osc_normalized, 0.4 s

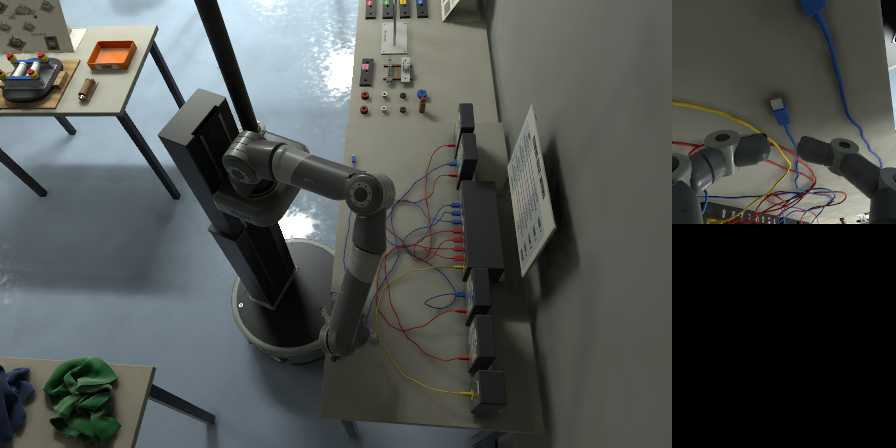R 472 -181 57, -3 45 -89, -97 19 13, 21, tips 0 -23 158, 30 125 157, 0 21 160, -30 125 157. Base. Camera 731 -588 1507, -30 42 -86, 89 45 -8

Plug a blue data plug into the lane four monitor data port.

[-0.004, 0.034, 0.003, -0.002, 0.002, -0.441, 0.72, 0.000, 0.000, 0.000, 0.000, 0.000, 0.000, 0.000, 0.000, 0.000, 0.000, 0.000, 0.000, 0.000, 0.000, 0.000]
